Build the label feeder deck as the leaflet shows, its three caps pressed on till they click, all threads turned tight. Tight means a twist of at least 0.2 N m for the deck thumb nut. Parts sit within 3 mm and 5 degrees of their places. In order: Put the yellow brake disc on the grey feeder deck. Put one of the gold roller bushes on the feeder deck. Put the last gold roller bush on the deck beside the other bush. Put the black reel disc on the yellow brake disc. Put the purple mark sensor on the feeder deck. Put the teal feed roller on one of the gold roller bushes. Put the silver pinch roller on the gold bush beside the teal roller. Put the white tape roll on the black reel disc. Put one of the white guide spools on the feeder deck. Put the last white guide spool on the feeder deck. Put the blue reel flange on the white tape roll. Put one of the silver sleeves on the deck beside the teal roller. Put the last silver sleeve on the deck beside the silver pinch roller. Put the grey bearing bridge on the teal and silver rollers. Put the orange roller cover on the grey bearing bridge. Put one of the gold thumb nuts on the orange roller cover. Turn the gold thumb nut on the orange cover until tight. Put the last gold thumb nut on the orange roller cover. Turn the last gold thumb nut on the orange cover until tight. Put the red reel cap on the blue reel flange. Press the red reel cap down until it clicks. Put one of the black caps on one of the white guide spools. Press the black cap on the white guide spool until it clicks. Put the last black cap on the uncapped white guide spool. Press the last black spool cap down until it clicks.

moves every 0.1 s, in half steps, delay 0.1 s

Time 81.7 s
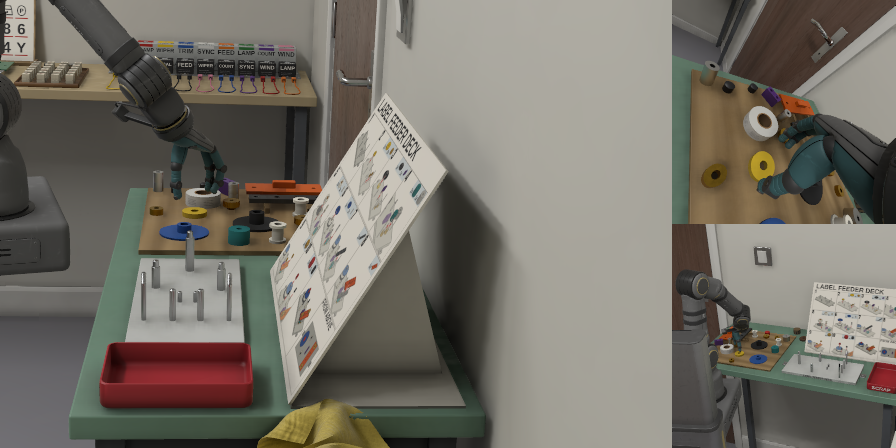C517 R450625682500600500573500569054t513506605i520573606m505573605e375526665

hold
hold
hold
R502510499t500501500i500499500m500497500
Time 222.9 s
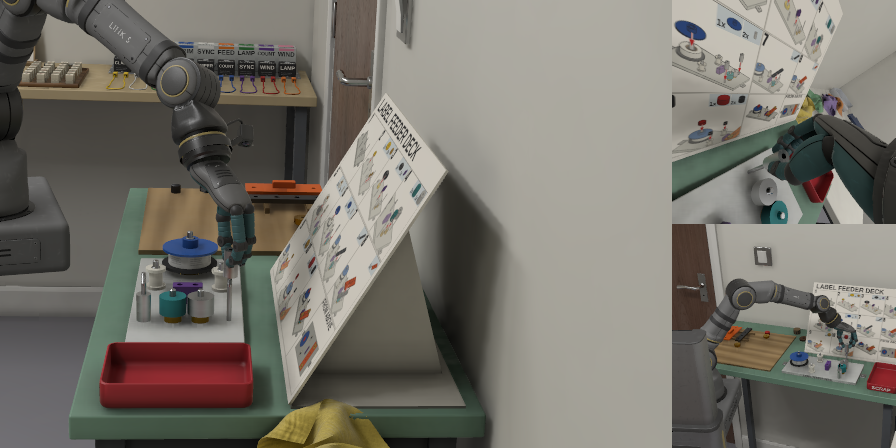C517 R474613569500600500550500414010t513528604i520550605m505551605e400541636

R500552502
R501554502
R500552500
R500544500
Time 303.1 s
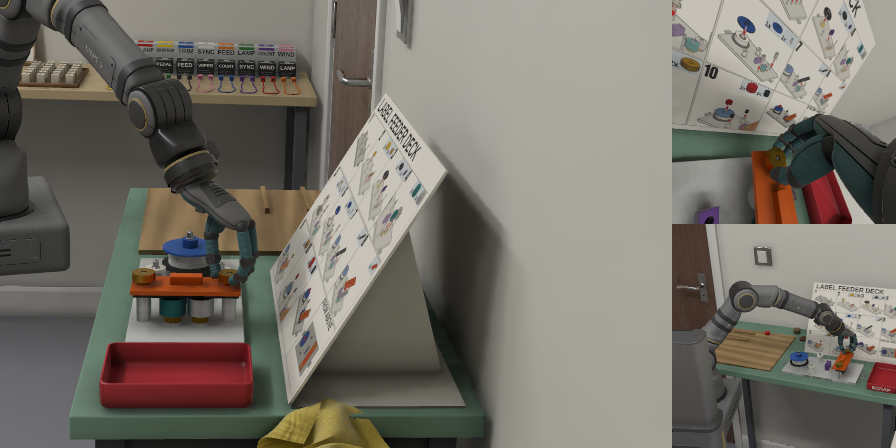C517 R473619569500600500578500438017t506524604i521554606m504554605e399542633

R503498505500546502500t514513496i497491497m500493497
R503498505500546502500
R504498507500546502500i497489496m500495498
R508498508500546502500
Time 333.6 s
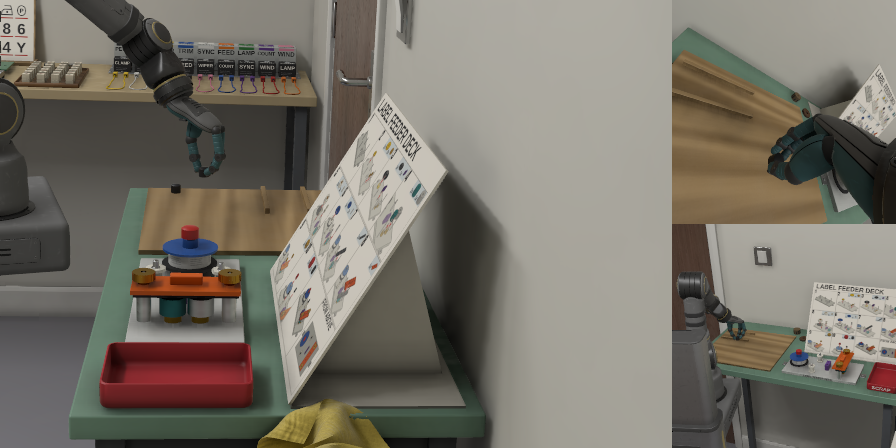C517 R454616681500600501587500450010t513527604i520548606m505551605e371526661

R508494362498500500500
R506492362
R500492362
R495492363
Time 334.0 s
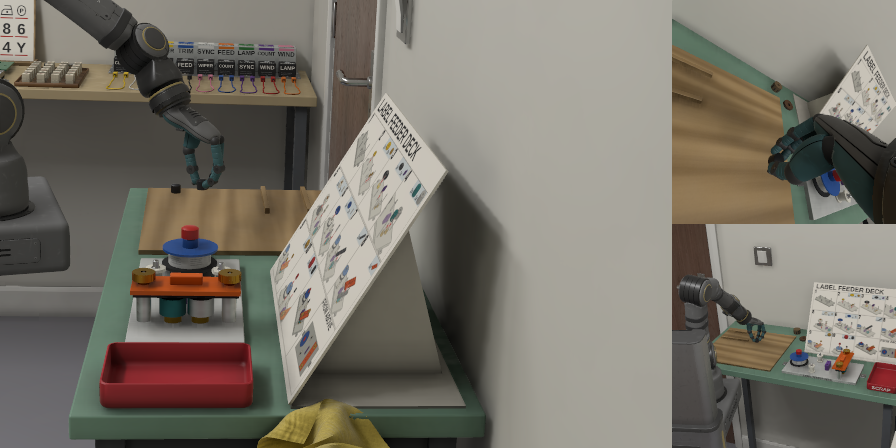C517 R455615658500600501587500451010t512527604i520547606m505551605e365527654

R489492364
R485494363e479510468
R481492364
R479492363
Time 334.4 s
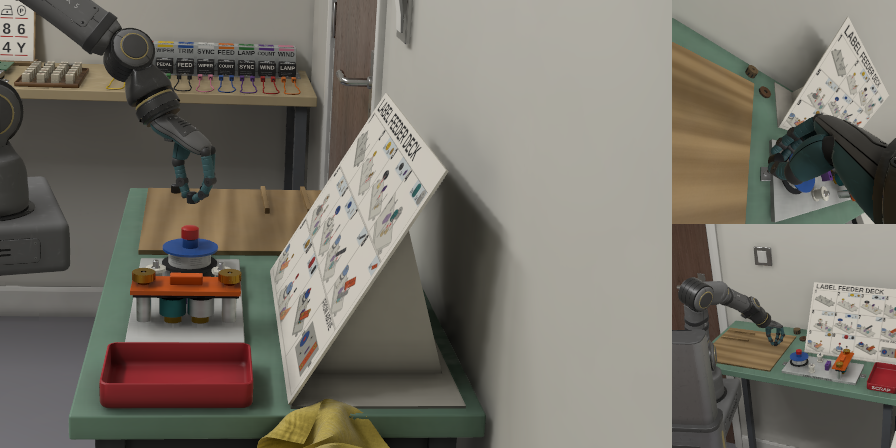C517 R454614638500600501587500451010t512527604i520547606m505551605e361529650

R478492365
R479496370e483524442
R480502376
R481518391
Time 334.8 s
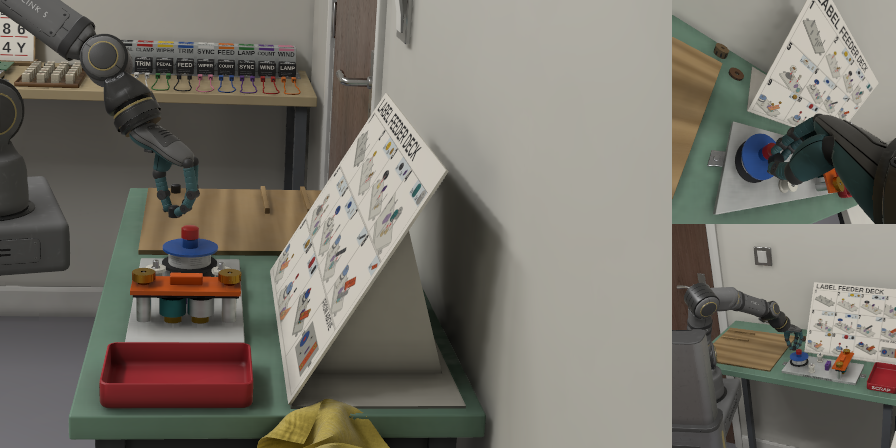C517 R450612613500600501587500451010t512527604i520547606m505551605e358532642

R485530408
R490542440
R495544468
R498532489
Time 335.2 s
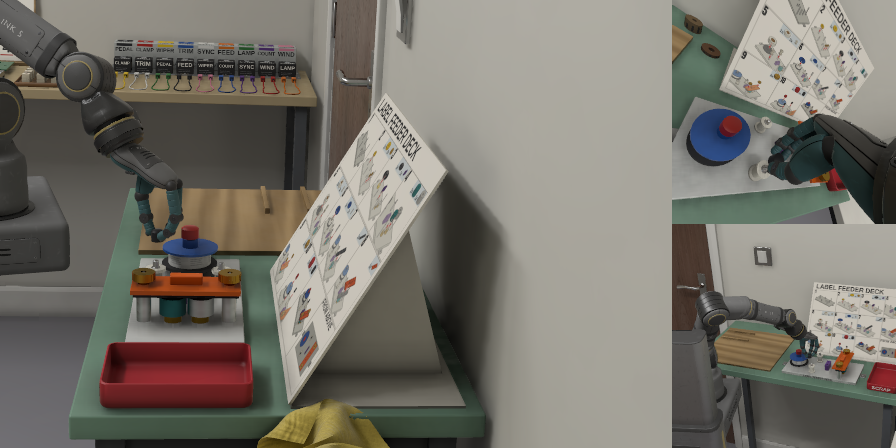C517 R447616596500600501587500451010t512527604i520547606m505551605e357536633

hold
R502504500
hold
hold
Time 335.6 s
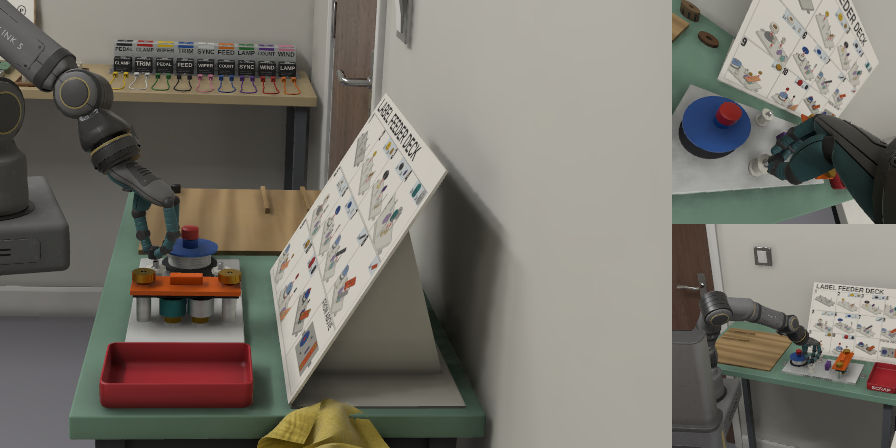C517 R447620595500600500587500451010t512527604i520547606m505551605e359536632

hold
hold
R501500502
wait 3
R503502503
R503504503
R503508503
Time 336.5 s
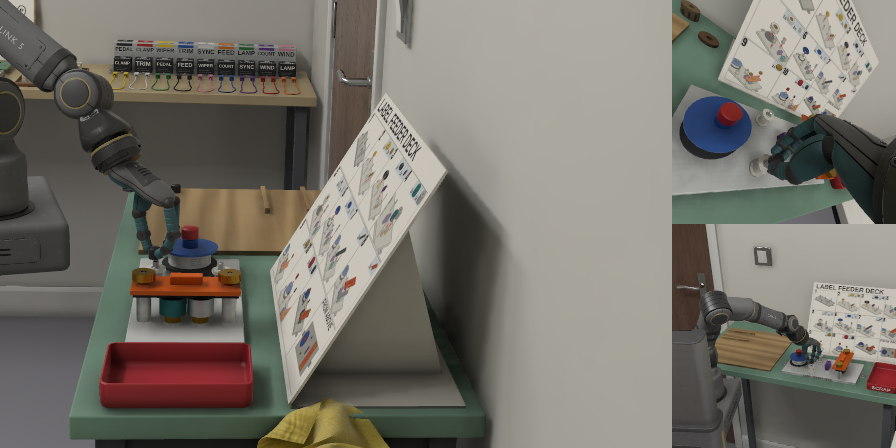C517 R447621595500600500587500451010t512527604i520547606m505551605e359536632

R504512501
R504518501
R502520500
R502516500
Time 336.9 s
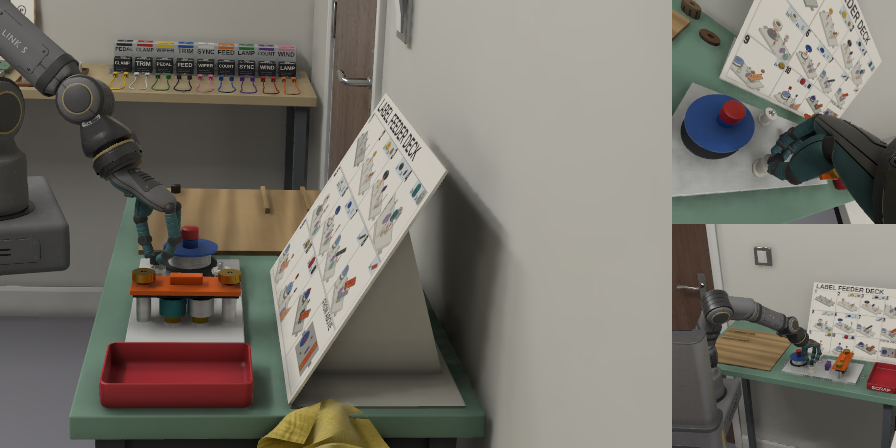C517 R447623595500600500587500451010t512527604i520547606m505551605e361536632

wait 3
Rt501508498i499497499m500496499
Rt500503499i500499499m500499499
Rt500499500i500501500m500501500
Rt500499500i500502500
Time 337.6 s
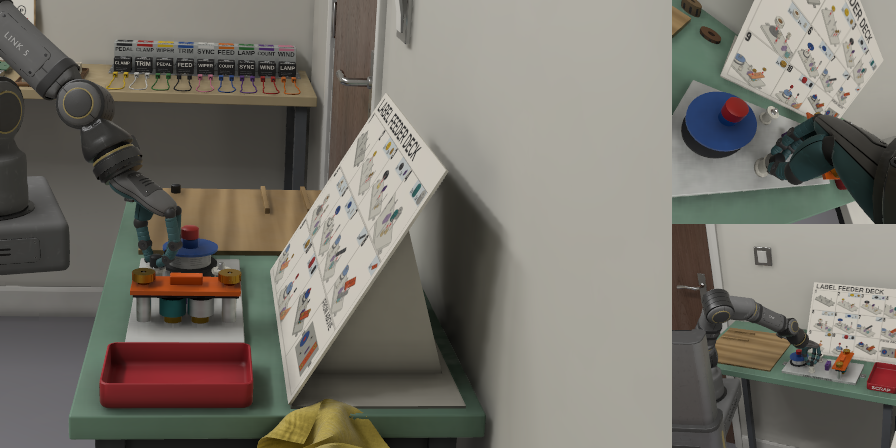C517 R448624595500600500587500451010t512527605i520547605m505551605e362536632

Rt500498500i500502500m500502500
Rt500498500i500503500m500503500
Rt500494500i500508500m500506500
Rt500490500i500514500m500511500
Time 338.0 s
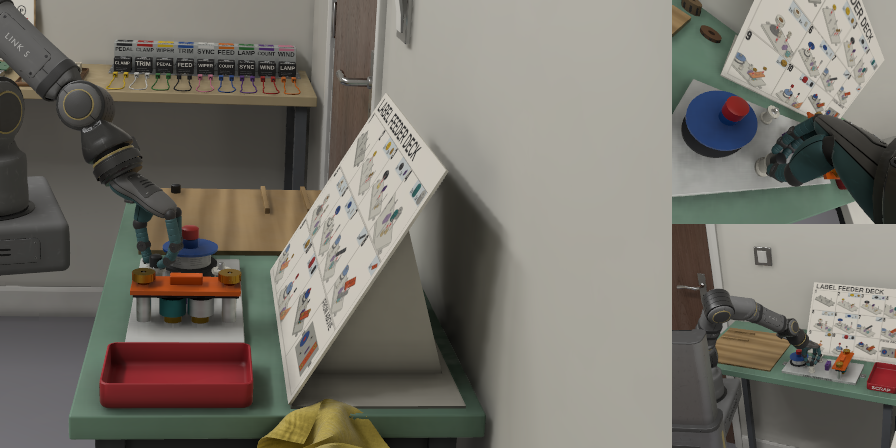C517 R447624595500600500587500451014t512524605i520549605m505553605e362536632

Rt500490500i500514500m500511500
hold
hold
hold
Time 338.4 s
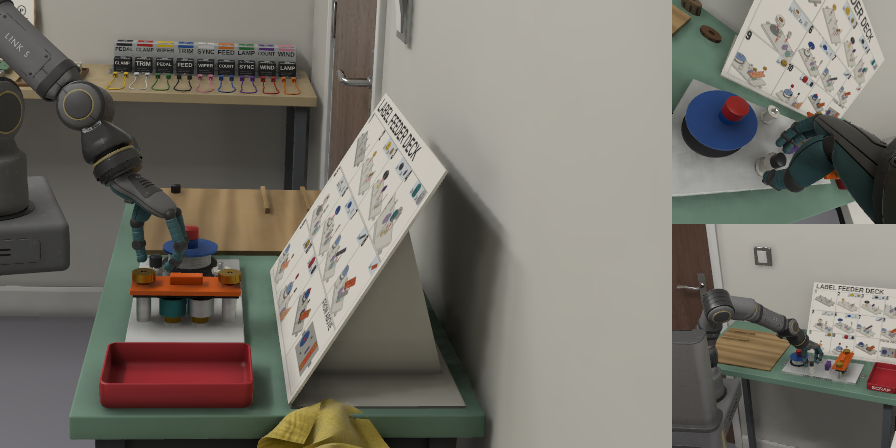C517 R447624595500600500587500451037t512515605i520564605m505564605e362536632

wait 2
R502496500
R504480499
R508462494
R524462485
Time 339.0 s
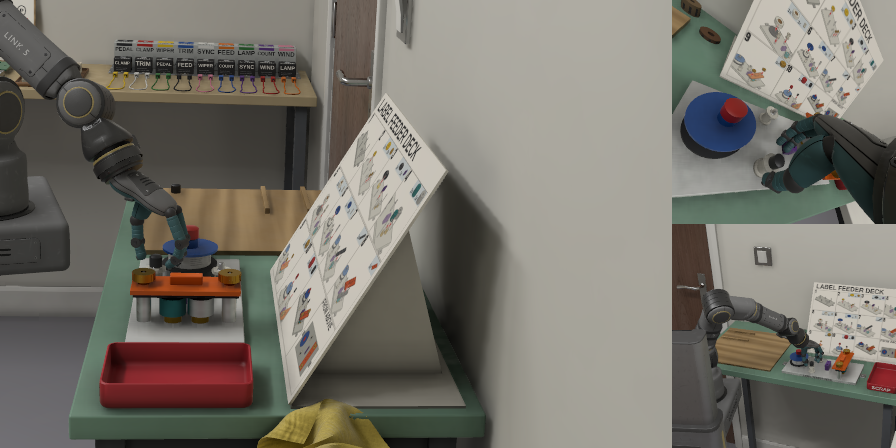C517 R448623595500600500587500451039t512513605i520565605m505565605e362536632

R540474477
R538496480
R524510487
R507518496
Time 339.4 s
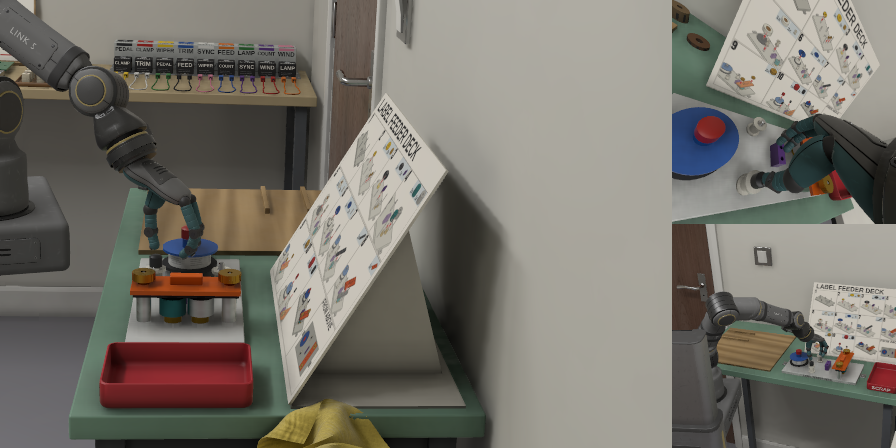C517 R452619592500600500587500451039t512513605i520565605m505565605e363538629

R502522500
R501526502
R500530502t501501500
R500530500
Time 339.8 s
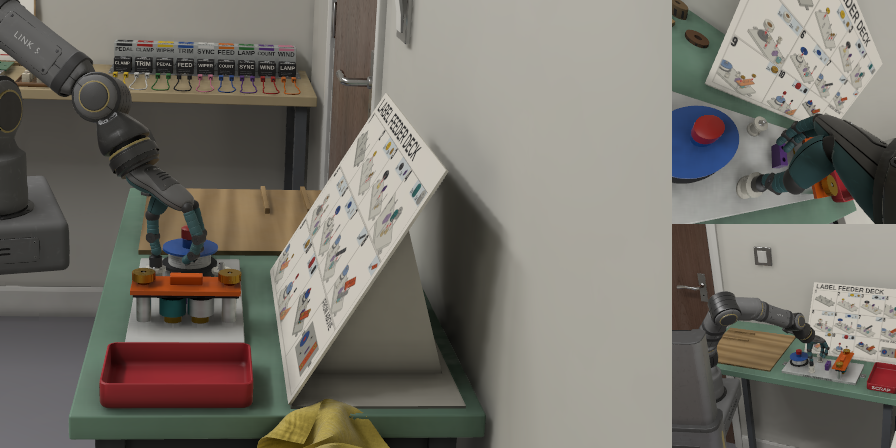C517 R453621592500600500587500451041t511512604i520565605m505565605e365538628

hold
Rt503503501
R499528498
Rt504503501
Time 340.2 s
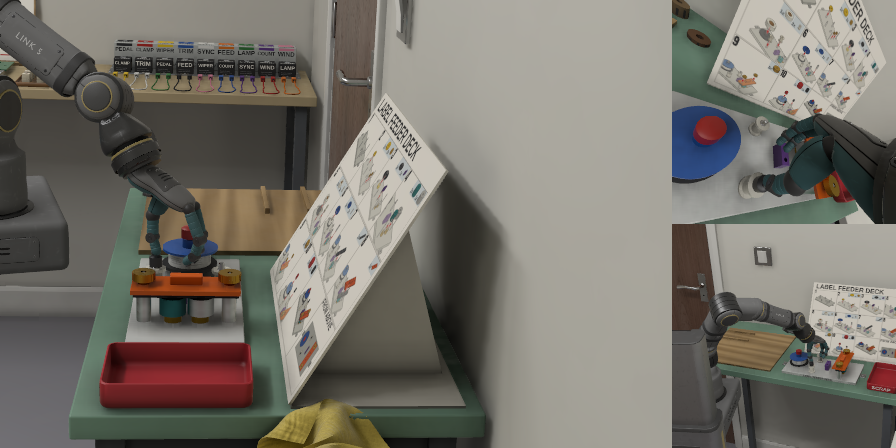C517 R454621592499600501587502451041t510512604i520565605m505565605e365539627

hold
R499516498t503505501i500495500m500495500
R499496498
R486486505i500495500m500495500
R463486518t502505501i500495500m500495500
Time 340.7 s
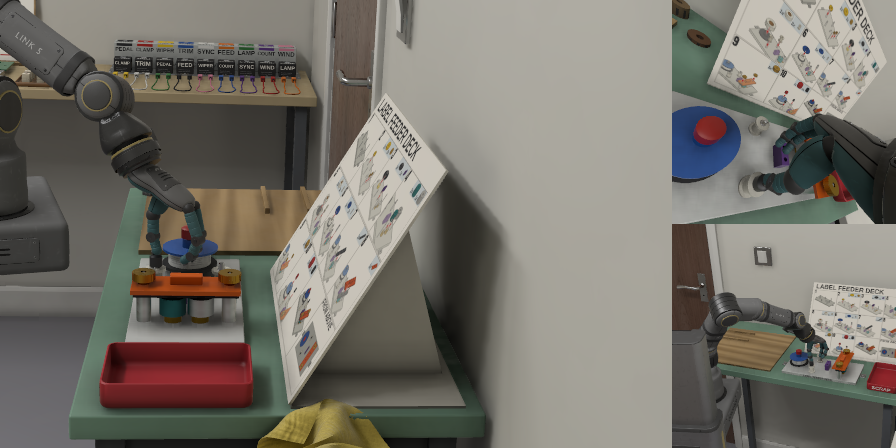C517 R453620592498600501587502451034t511514604i520561605m505561605e365539627

R455496524t501504500i500495500m500495500
R467512519t500505500i500494500m500495500
R488524509t500505500i500494500m500495500
R498528501t500505500i500494500m500495500
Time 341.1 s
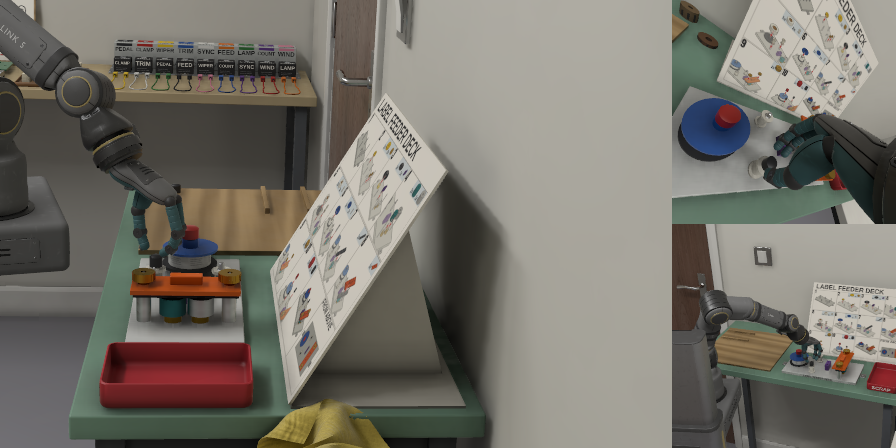C517 R447621595500600500587500450023t513520605i520555605m505556605e360536632

R502520500t500505500i500494500m500495500
R502512500t500505500i500494500m500495500
Rt500505500i499494500m500495500
Ri499499500m500501500
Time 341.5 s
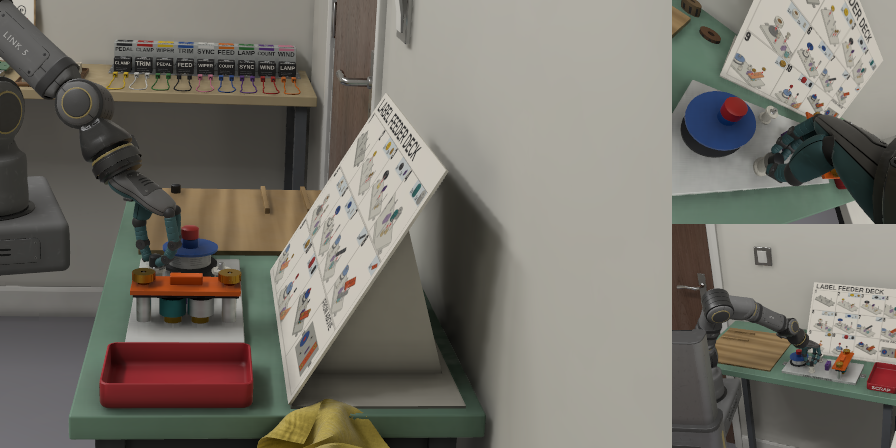C517 R447624595500600500587500451013t513524605i521549606m505551605e362536632

Rt500504499i499497499m500498499
Rt501509497i499496498m500496498
Rt501509497i499494498m500495498
Rt500507498i499496498
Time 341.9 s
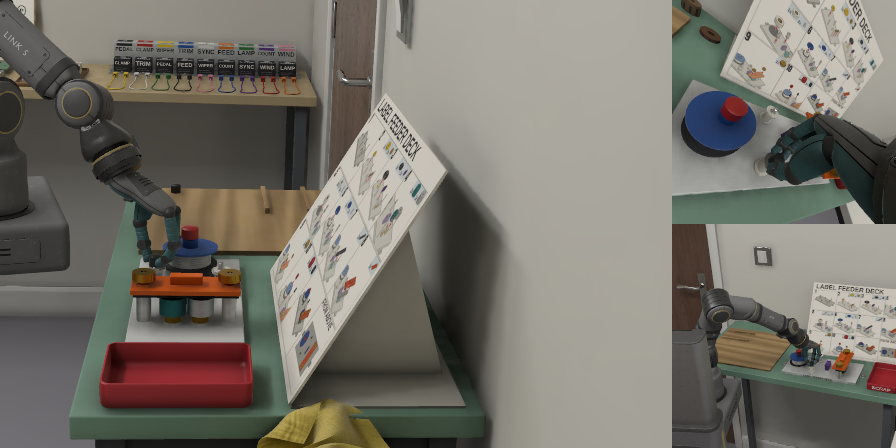C517 R447624595500600500587500451010t513526605i520548606m505550605e362536632

hold
R500498500
hold
hold
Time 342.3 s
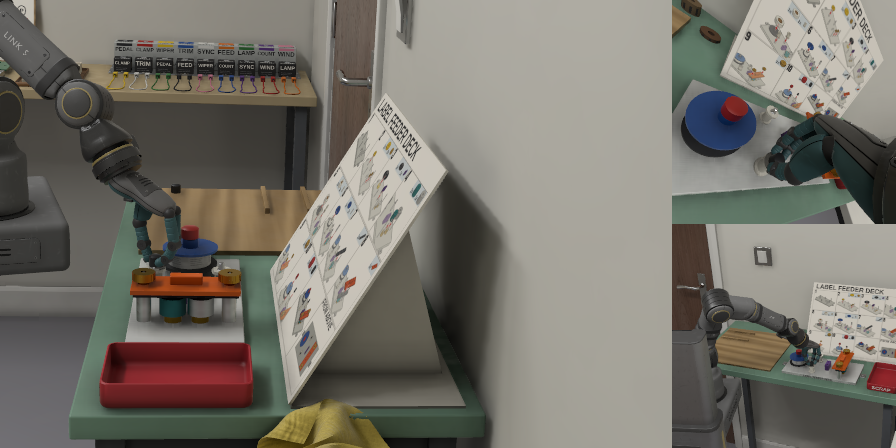C517 R447624595500600500587500451010t513526604i520548605m506550605e362536632

hold
R502502500
R502504500
R502506500t500507498i499495499
Rt500508498
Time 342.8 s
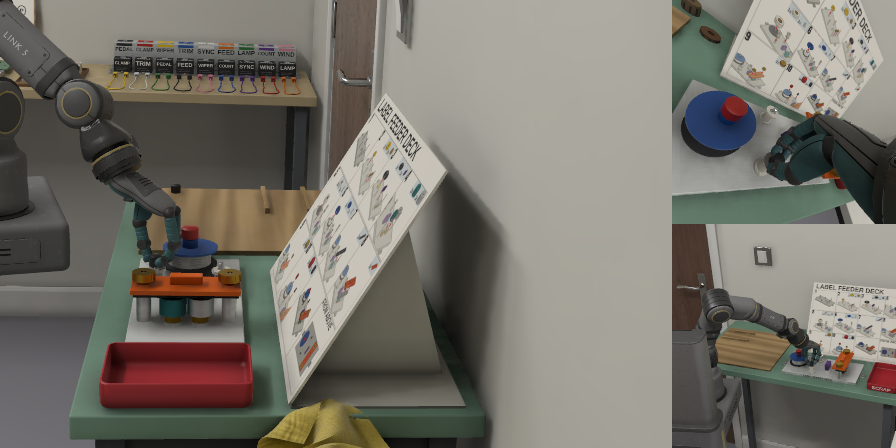C517 R447624595500600500587500451010t513526604i520548605m506550605e362536632

R500504502
Rt500510497i499495498m499495498
hold
R500504500
hold
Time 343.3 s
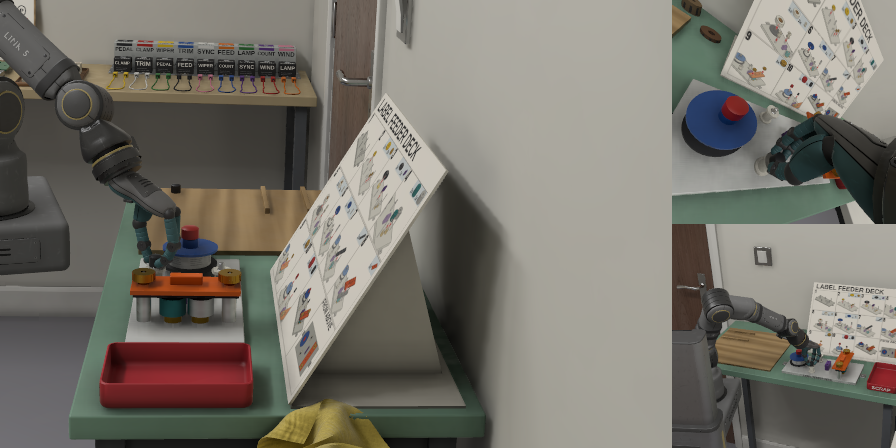C517 R447624595500600500587500451009t513527604i520547605m505550605e362535633

hold
Rt500505499i499498499m500497499
Rt500501500i500500501m500500501
Rt500499500i500501500m500501500
Rt500498500i500501500m500502500
Ri500502499m500502499
Rt500497500i500503500m500503500
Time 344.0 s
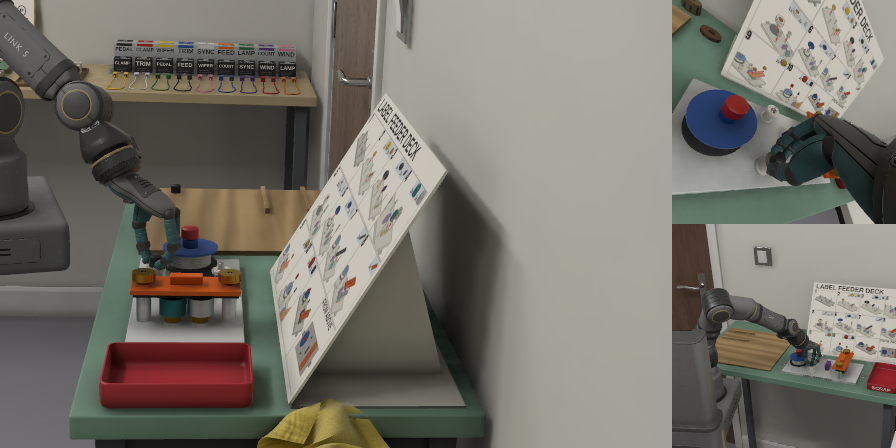C517 R447624595500600500587500451012t513525604i521549606m505551605e363535632

Rt500492500i500512499m500509500
Rt500488500i499517499m500513500
Rt500491500i499513500
Rm501506500
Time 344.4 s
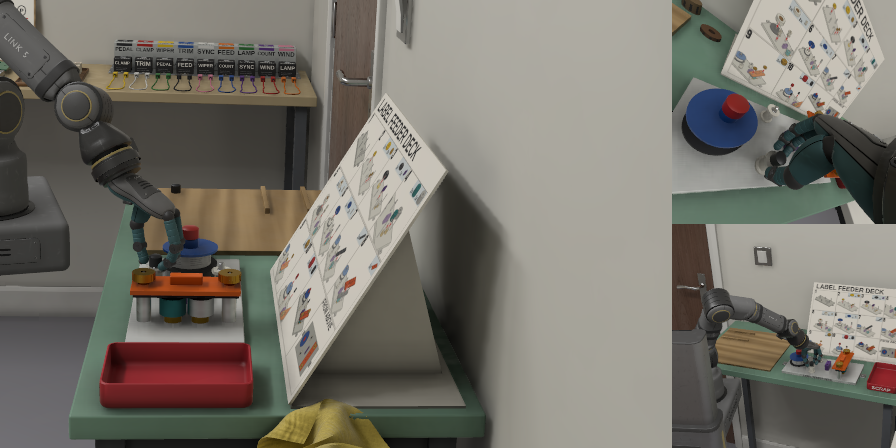C517 R447625595500600500587500451028t513518605i521559605m505559605e363535632

Ri500501500
hold
R504488501
R507468497
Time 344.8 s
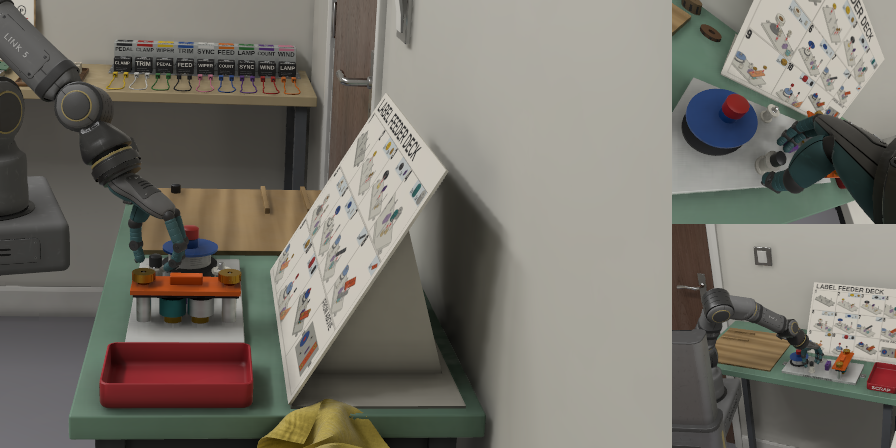C517 R447625595500600500587500451039t512513604i520565605m506565605e363535632

R519458490
R536466480
R542484477
R532502485
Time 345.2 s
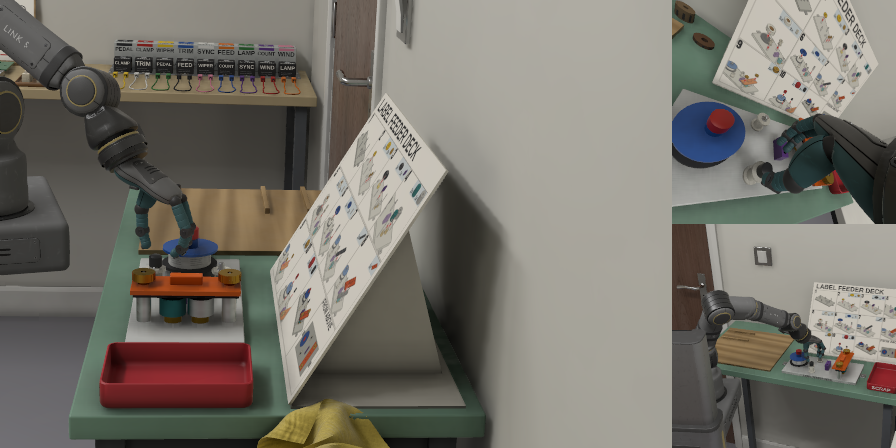C517 R450619593500600500587500451039t512513604i520565605m506565605e361536631

R516514493
R504522499
R502526500
R500530502
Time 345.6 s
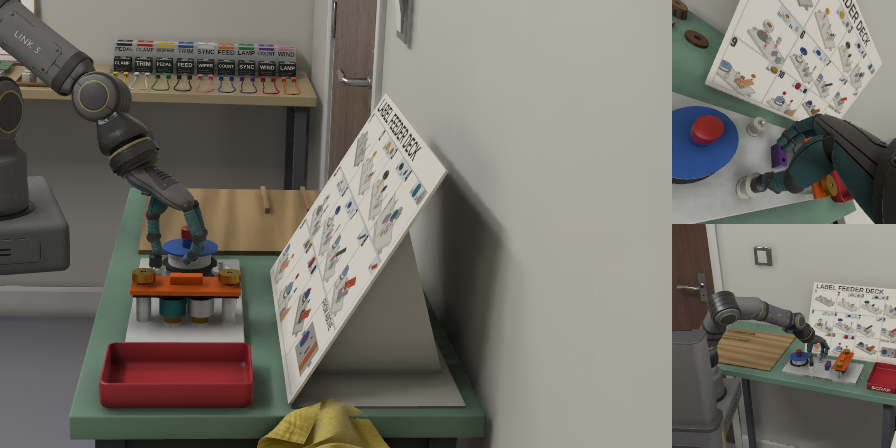C517 R453620592500600500587500451040t513513604i520565605m506565605e365538628

R500536502
R498534500
Rt501501501
Rt502501501
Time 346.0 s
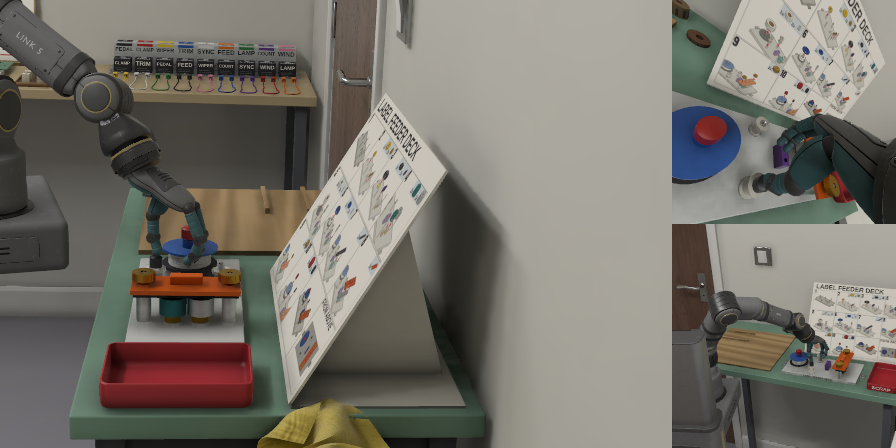C517 R454621592499600501587501451039t511513603i520565605m506565605e366538627

Rt502501502
Rt503501502
R499528498t502502501i500498500m500497500
R497508497t502504501i500496500m500495500
R494488499
